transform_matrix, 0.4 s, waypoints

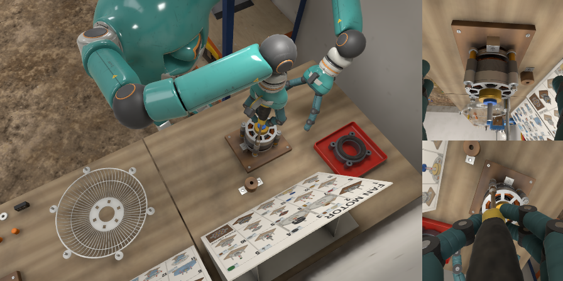R 528 -46 245, 0 1 -100, -99 -15 0, 15, tips 0 -17 145, 12 15 146, -12 16 146. L 527 108 134, -13 -56 -82, 97 -24 1, 126, tips 0 75 146, 12 -74 147, -12 -74 147. Base. Camera 762 -419 930, -36 30 -88, 68 73 -3
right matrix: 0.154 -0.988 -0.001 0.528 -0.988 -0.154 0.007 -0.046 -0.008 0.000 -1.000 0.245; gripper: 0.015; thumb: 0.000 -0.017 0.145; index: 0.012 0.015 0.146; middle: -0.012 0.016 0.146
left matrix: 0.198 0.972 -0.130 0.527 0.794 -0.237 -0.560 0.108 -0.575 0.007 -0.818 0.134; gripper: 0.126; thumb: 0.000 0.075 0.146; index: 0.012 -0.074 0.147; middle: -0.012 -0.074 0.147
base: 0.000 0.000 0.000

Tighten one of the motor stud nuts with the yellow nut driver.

right matrix: -0.722 -0.692 0.007 0.529 -0.691 0.722 0.005 -0.048 -0.008 -0.001 -1.000 0.245; gripper: 0.000; thumb: 0.000 0.003 0.136; index: 0.012 -0.001 0.139; middle: -0.012 0.002 0.140
left thumb: 0.000 0.076 0.146; index: 0.012 -0.073 0.146; middle: -0.012 -0.073 0.147
